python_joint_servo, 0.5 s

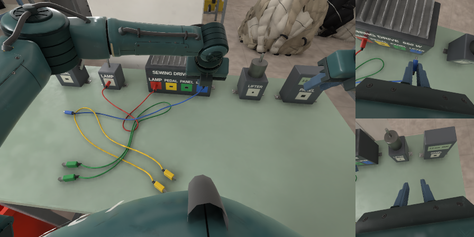R joints 58 60 -37 116 67 -93 34, 498 -295 1009, 50 7 -86, 15 -99 1, 30. L joints 96 9 -100 80 67 -73 78, 581 -19 932, 51 0 -86, 1 -100 1, 11. Torso joints 349. Base. Head 7 48. Camera 108 10 1275, 66 8 -74, 12 -99 0
right.servo_j([1.006, 1.046, -0.648, 2.020, 1.162, -1.631, 0.585])
right.gripper.move(0.030)
left.servo_j([1.668, 0.151, -1.745, 1.401, 1.170, -1.277, 1.361])
left.gripper.move(0.011)
torso.move(0.349)
base.move(0.000, 0.000, 0.000)
head.move(0.122, 0.839)

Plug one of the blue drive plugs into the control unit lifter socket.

right.servo_j([1.008, 1.046, -0.647, 2.019, 1.164, -1.633, 0.585])
left.servo_j([1.574, 0.115, -1.806, 1.297, 1.108, -1.170, 1.345])
left.gripper.move(0.000)
